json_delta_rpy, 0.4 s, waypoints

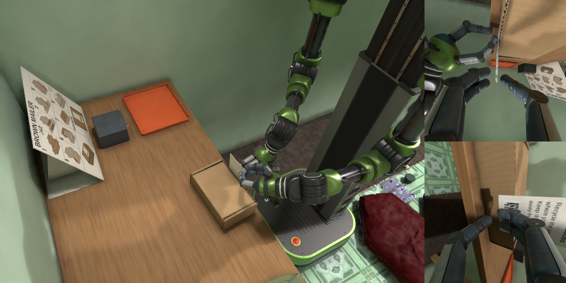R 469 -18 40, 88 6 -47, 47 3 88, 12, tips 0 -15 145, 12 14 147, -12 14 147. L 487 37 146, 6 -86 -50, 100 7 0, 17, tips 0 17 145, 12 -16 147, -12 -16 146. Base. Camera 915 513 1019, -34 -56 -76, -88 46 5

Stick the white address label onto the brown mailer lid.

{"right": {"position": {"x": 0.3, "y": -0.1, "z": -0.2}, "rotation": {"roll": 0.1, "pitch": -0.1, "yaw": 0.0}, "thumb": {"thumb_x": 0.0, "thumb_y": 0.2, "thumb_z": 0.8}, "index": {"index_x": 0.0, "index_y": 0.5, "index_z": 0.1}, "middle": {"middle_x": 0.0, "middle_y": 0.1, "middle_z": 0.0}}, "left": {"position": {"x": 5.6, "y": -27.4, "z": -15.5}, "grip": 0.14, "thumb": {"thumb_x": 0.0, "thumb_y": 0.5, "thumb_z": 0.0}, "index": {"index_x": 0.0, "index_y": -0.5, "index_z": 0.1}, "middle": {"middle_x": 0.0, "middle_y": -0.3, "middle_z": 0.1}}, "base": {"forward": 0.1, "left": 0.1, "turn_left": 0.0}}
